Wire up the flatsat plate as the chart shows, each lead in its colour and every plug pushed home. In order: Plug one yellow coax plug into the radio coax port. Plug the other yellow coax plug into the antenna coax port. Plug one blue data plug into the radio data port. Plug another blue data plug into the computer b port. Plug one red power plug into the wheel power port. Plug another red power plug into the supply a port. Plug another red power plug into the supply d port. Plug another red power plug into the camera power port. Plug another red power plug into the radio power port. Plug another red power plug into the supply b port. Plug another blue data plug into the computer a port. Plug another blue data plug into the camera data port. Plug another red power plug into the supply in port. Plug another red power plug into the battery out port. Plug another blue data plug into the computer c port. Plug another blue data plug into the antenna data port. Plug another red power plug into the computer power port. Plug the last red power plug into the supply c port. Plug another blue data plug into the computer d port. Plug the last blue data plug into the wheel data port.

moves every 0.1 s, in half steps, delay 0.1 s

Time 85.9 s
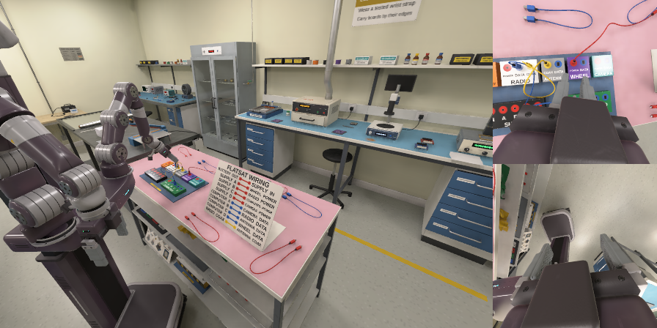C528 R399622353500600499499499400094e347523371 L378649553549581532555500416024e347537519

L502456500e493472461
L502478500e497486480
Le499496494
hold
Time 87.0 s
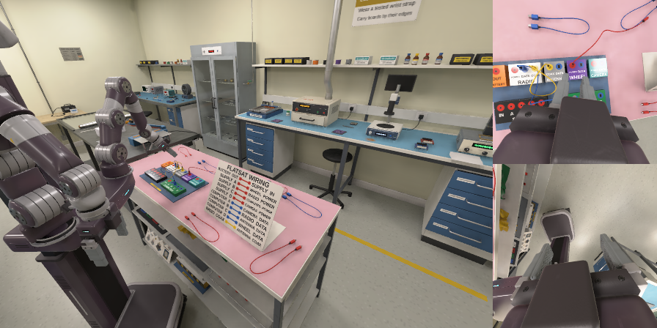C528 R399622353500600499499499400094e347522371 L379641553549581531555500416024e345530510

hold
B503497500
B512489500
B521480500
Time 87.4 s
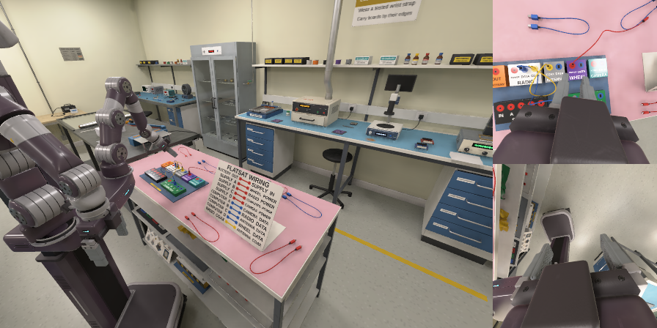C528 R399622352500600499499499400094e348522371 L379642553549581531554499416024e346530510

L508496490 B525477500
B520482500
hold
hold
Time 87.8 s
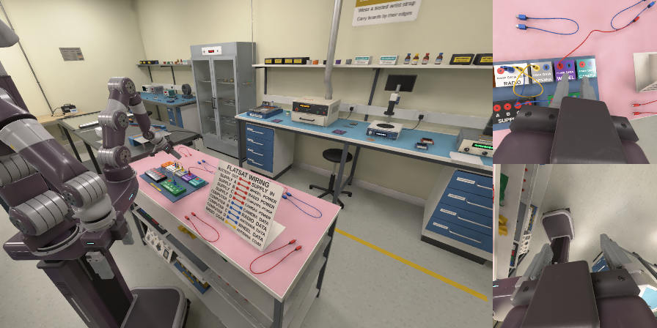C528 R409623342500600500499500400094e357522362 L389641543548581532554500416024e354530501

hold
hold
hold
hold
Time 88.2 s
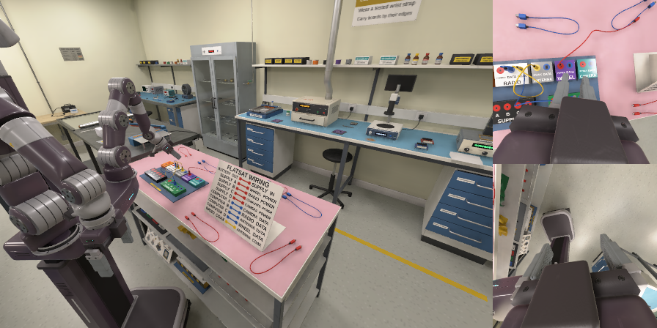C528 R407622345501600499499499400094e356522362 L387642546549581531555499416024e354530501

hold
hold
hold
hold
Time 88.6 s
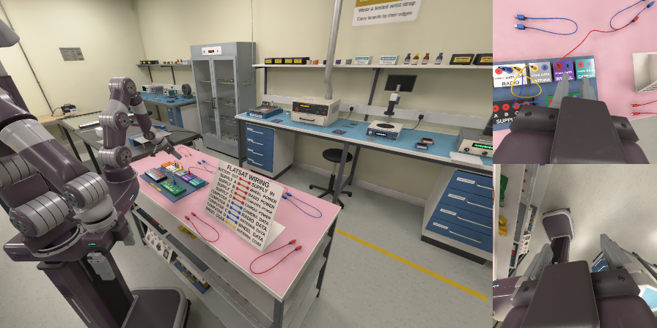C528 R409623343500600500499500400094e357522362 L389641544549581531554500416024e355530501

hold
R501506498e500506500 L501504498e500506500
R501520498e500520500 L501518498e500520500
R500536498e500536500 L500534498e500536500
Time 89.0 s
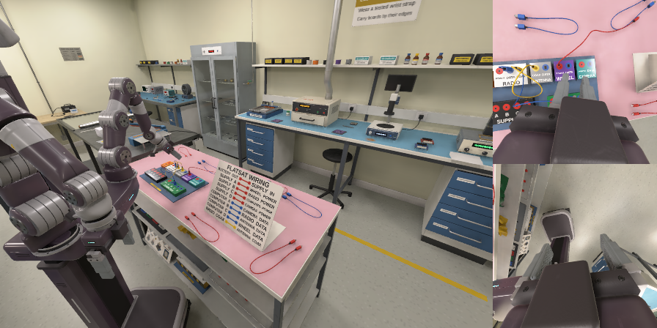C528 R409623344500600499499499400094e357522362 L388642545549581531555500416024e355531501

R498548499e504544499 L500548498e501546504
R500552498e506546499 L500552498e502550508
R500550498e504546499 L500550498e501548506
R500546498e500544500 L500544498e500546500
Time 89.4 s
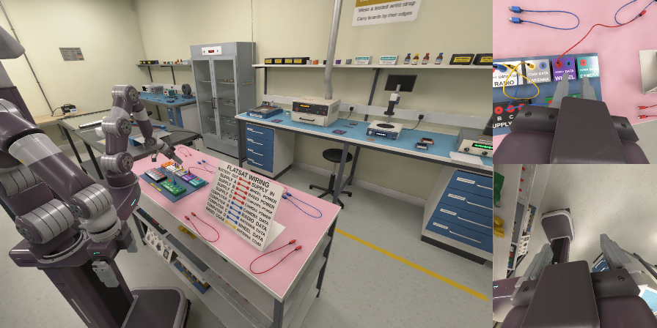C528 R408632344500600500499500400094e358531362 L388652544549581531554500416024e355540502

R500542498e498544500 L500540498e500544498
R500534498e494542501 L500534498e498538492
R500520498e493532504 L500520498e497526488
hold
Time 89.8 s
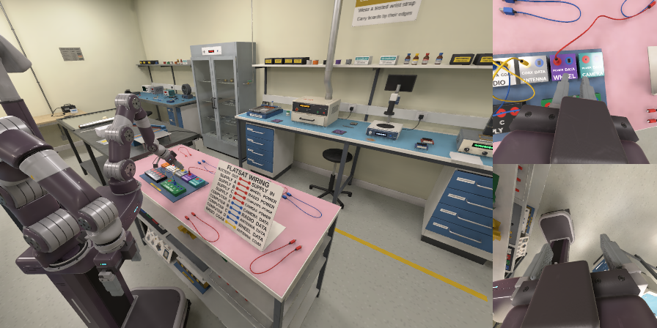C528 R409642344500600499499499400094e357540362 L388661544549581531555500416024e355549502

hold
hold
R500502500
hold
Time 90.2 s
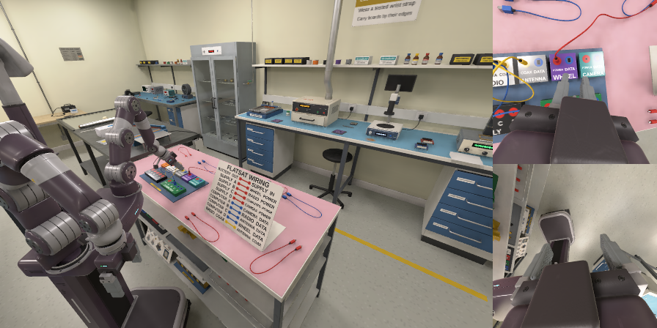C528 R409642344500600499499499400094e357542362 L388661544549581531554500416024e355551501

L506498499502506501527
L516494498509516502500
L534490496517534504500
L558486495528554508500
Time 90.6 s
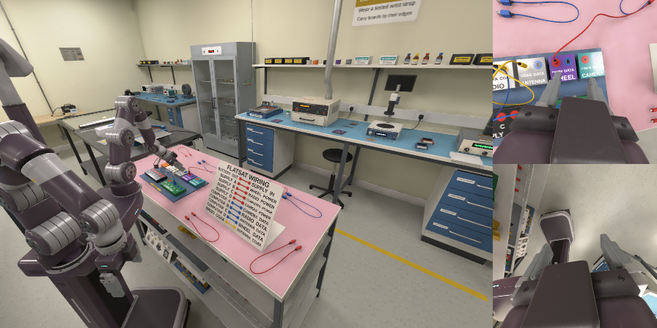C528 R409643344500600499499499400094e357542362 L390661544550581531550502413051e355551501

L574482493537570510500
L583480493543576509500
L585484493545578506500
L585490493545576506500
